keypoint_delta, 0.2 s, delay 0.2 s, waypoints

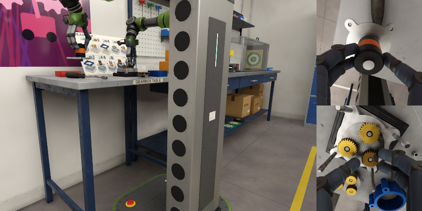R -161 -10 1198, 0 100 0, 16 0 99, 27, tips 0 -22 145, 12 21 146, -12 21 146. L -354 -79 935, 0 100 0, 45 0 89, 33, tips 0 26 145, 12 -23 146, -12 -24 146. Base. Camera 918, 0 20 98, 100 -1 0

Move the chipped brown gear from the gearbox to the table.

R499509500501499505499499497t500500500i500500500m500500500 L500499501493500487505500511t500473490i500522491m500523491 B500500500
